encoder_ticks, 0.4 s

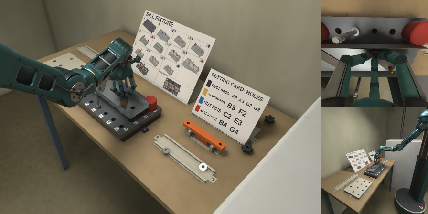R joints 19 36 57 29 -64 132, 608 -135 97, 0 0 -100, -92 -39 0, 10, tips 0 -17 152, 15 9 152, -5 3 151. Torso joints 824. Base. Camera -233 -387 776, 75 9 -66, 13 -99 1
2267,2454,2692,2372,1323,3546,10,0,-17,152,15,9,152,-5,3,151,824,0,0,2048

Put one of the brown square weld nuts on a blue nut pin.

2267,2452,2700,2371,1319,3549,12,0,-18,152,16,10,152,-6,4,151,824,0,0,2048
